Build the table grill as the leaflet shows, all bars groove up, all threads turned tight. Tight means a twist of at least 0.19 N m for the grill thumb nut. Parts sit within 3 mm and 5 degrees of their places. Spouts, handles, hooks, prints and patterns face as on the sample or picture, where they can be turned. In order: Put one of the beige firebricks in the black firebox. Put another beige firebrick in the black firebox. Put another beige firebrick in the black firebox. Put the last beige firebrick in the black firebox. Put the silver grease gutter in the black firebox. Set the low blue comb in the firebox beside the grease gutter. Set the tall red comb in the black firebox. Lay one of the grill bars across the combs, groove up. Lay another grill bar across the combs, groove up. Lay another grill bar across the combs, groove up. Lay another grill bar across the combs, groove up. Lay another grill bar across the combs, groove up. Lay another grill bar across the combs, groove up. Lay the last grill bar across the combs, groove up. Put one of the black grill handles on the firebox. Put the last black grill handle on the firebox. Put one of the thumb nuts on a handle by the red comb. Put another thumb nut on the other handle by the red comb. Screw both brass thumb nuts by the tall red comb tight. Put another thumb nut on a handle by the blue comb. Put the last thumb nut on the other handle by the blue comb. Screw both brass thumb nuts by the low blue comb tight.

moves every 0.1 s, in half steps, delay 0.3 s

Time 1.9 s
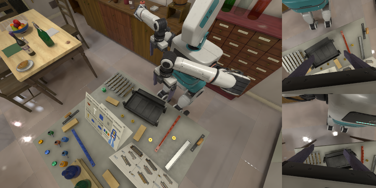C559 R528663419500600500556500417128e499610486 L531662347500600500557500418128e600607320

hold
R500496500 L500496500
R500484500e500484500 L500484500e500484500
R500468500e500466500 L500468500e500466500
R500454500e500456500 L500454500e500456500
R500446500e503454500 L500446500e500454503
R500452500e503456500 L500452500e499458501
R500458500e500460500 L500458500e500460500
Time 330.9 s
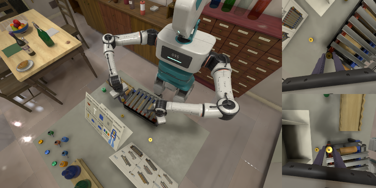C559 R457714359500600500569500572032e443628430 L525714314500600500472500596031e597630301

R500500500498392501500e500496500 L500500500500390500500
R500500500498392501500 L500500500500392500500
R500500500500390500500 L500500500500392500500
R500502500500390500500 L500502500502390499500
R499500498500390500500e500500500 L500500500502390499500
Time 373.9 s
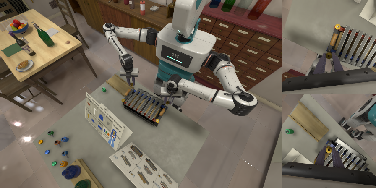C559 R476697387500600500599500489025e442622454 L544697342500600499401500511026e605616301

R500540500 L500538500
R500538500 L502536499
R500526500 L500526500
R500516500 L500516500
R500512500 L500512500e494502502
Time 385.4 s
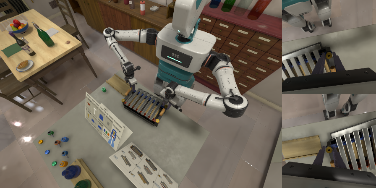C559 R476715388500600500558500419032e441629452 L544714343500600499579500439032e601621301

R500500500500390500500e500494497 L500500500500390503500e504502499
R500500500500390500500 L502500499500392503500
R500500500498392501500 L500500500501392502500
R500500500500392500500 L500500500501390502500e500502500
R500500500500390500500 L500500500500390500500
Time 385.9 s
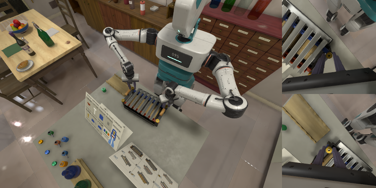C559 R476715388500600500600500509032e441628451 L544714343500600499593501536032e601622300

R499500498500390500500e500494497 L500500500500390500500
R500500500500390500500 L500500500501390502500
R500500500500390500500 L500500500501390502500e500502500
R500500500500392500500 L500500500501390502500
R500500500500392500500 L500502500498392501500
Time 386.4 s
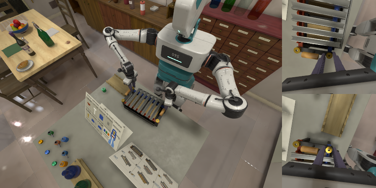C559 R476715388500600500544500590032e441627451 L544714343500600499517501598032e601623300

R500500500500390500500 L500500500498392501500
R500500500498390501500e500494500 L498500501501390502500e501500502
R500500500500390500500 L500500500501390502500
R500500500500390500500 L500500500500390500500
R500500500500392500500e500494500 L500500500500390500500
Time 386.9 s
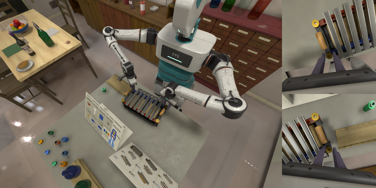C559 R476714388500600501446500584032e441626451 L544714343500600498425501566032e601624300

R500500500500392500500 L500500500501390502500
R502500499500406500468 L500500500501406502468
R500500500500482500500 L500500500500482500500
R500500500500562500500e501500502 L500500500499564498500e493490500
R500500500500602500500 L499500498499602498500
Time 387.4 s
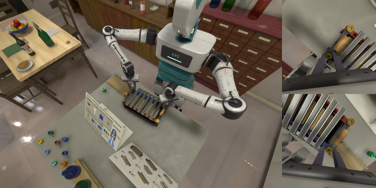C559 R476714388499600500400499498032e441625450 L544714343500600499405499469032e602626300

R500502500500610500500 L500500500499610498500
R500502500499610498500e501500502 L500500500499610498500
R500502500499610498500 L500500500499610498500e492490503
R500502500500610500500 L500500500499610498500
R500502500500610500500 L502500499499610498500
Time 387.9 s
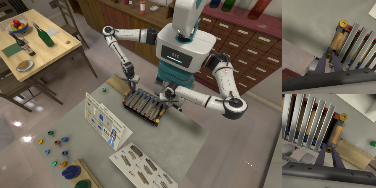C559 R476714388499600500409499542026e441626450 L544714343499600499401500514025e602625300

R500502500500610500500 L502500499497610500500
R500502500500610500500 L502500499496610498500e494490502
R498502501500608500500e499500506 L502500499496610498500
R498502501500608500500 L502500499496608498500
R498502501500610500500 L502500496496608498500
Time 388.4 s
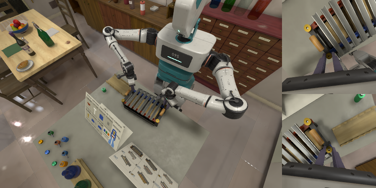C559 R476714388500600500489500599026e441626450 L544714343499600500461500592025e602624300

R498502501500610500500 L502500496497610500500
R498502501500610500500e502502499 L502500496497610500500e495492504
R498502501501610502500 L502500496497610500500
R498502501501610502500 L502500496497610500500
R498502501500610500500 L501500494497610500500
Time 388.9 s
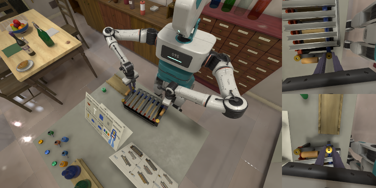C559 R476715388500600500579500561025e441628451 L544714343500600500559500581025e601623300

R498502501500610500500e500500500 L501500494497610500500e497492502
R500502500501610502500 L499500496496608501500
R500502500500610500500 L499500496496608501500
R500502500500610500500 L499500496497610500500e500492500
R500502500500610500500 L499500496497610500500
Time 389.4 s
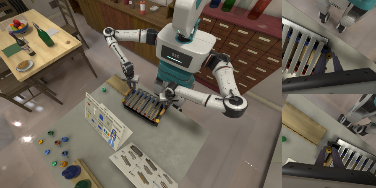C559 R476715388500600500593500463025e441628452 L544715343500600500600500491025e601622301

R500502500500610500500e500502500 L499500496497610500500
R500502500500610500500 L498500497497610500500
R500502500500610500500 L498500497497610500500
R500502500500608500500e496500498 L498500497497610500500e498490501
R500502500500602500500 L498500497497602500500
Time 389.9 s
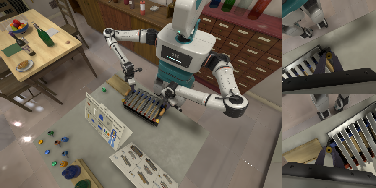C559 R476715388500600500516500401025e441630452 L545715343500600500544500410025e601621301

R500502500500564500500 L498500497497564500500
hold
R500502500500504500500
hold
hold
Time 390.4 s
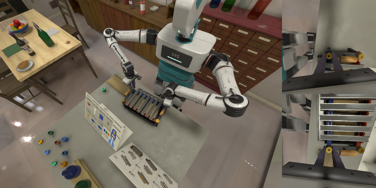C559 R476715388500600500434500425025e441630452 L545715343500600500458500409025e600620301

R500502500500454500510 L499500498498454501510
R500502500500408500506e500494500 L499500498498408501507
R500502500500390500500 L499500498498390501500
R500502500500388500500 L498500497498390501500e498498501
R500500500500388500500 L498500497498388501500
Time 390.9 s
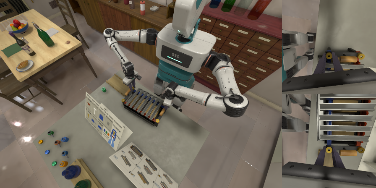C559 R476715388500600500442500418025e441630452 L545715343500600500468500405025e601620301

R500498500500388500500e500490497 L500500500498388501500
R500500500501390502500 L501500502498390501500
R499500498501390502500 L501502502501392502500
R500500500500390500500 L500502500501392502500e500506500
R500500500500390500500 L500500500501390502500
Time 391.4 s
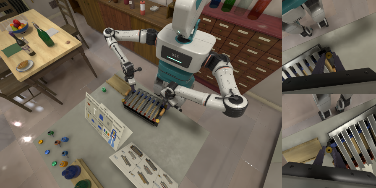C559 R476715388500600500541500409031e441629452 L544714342500600499565499424032e600620301

R500500500500392500500 L500498500501390502500
R500500500500392500500e500494497 L500500500501390502500e503500500
R500500500500390500500 L500500500500390500500
R500500500500390500500 L498500501498392501500
R500500500500390500500 L498500501500392503500
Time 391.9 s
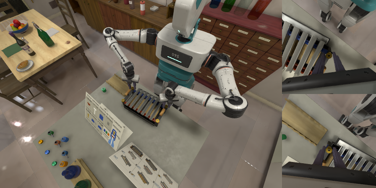C559 R476715388500600500599500488031e441628451 L544715343500600499599500516032e601622300

R500500500500390500500e500492500 L500500500501390502500e500502500
R500500500501390502500 L502500499501390502500
R500500500501390502500 L500500500501390502500
R500500500500390500500 L500502500500390500500
R500500500500392500500e501494502 L500500500500392500500e497502500
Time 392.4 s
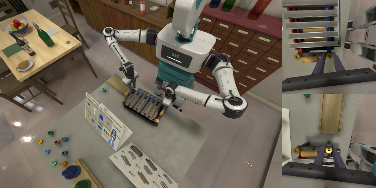C559 R477715388500600500561500579031e441627451 L544715343500600499537501593032e601623300

R498500501500392500500 L500500500500392503500
R500500500500390500500 L500500500500390503500
R500500500500390500500e498494501 L500500500500390500500e502504499
R500500500500390500500 L500500500500390500500
R500500500500390500500 L500500500501392502500
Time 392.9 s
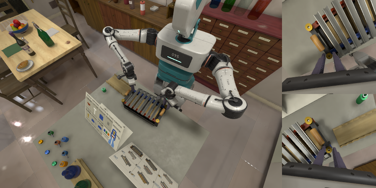C559 R476715388500600500464500593031e441626451 L544715342500600499440501580032e602624300

R500500500500390500500 L500500500501392502500e504504499
R502500499500390500500e500492497 L500500500500390500500
R500500500502406499468 L500500500500404500468
R500500500500482500500 L500500500500482500500
R500502500500564500500 L500502500500564500500
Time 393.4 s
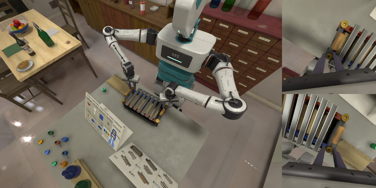C559 R476715388500600500401500517031e441626451 L544715342499600499401499490032e602626300

R500500500500602500500 L500500500500602500500
R500500500500610500500e500498500 L500500500499610498500
R500500500500610500500 L500500500499610498500
R500500500500610500500 L500500500499610498500e498490501
R500500500500610500500e500502500 L500500500499610498500
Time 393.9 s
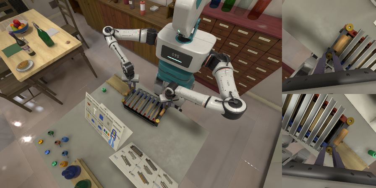C559 R476715388500600500402500522026e441626450 L544715343500600499400500494026e602626300

R500500500500610500500 L502500499499610498500
R500500500500610500500 L502500499499610498500
R500500500500610500500 L502500499498608497500
R498500501500610500500e500500503 L502500499498608497500e494492502
R498500501500608500500 L503500498498610497500
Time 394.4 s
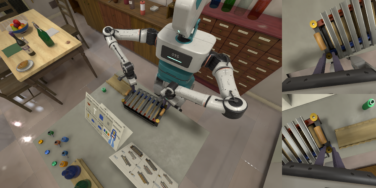C559 R476715388500600500468500595026e441626450 L544715343499600499444500583026e602624300

R498500501500608500500 L503500498496610498500
R498500501500610500500 L502500496496610498500e492490503
R498500501500610500500 L502500496496610498500
R498500501501610502500e498496501 L502500496496610498500
R498500501501610502500 L502500496494610499500
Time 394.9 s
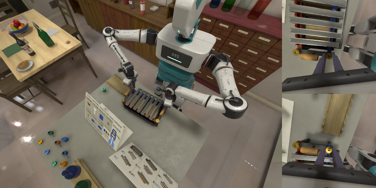C559 R476715388500600500564500576026e441627451 L544715343499600500541500591026e602623300

R498500501500610500500 L501500494496608501500
R498500501500610500500 L501500494496608501500e497490502
R500500500501610502500 L501500494496610501500
R500500500500610500500e500498500 L499500496497610500500
R500500500500610500500 L499500496497610500500
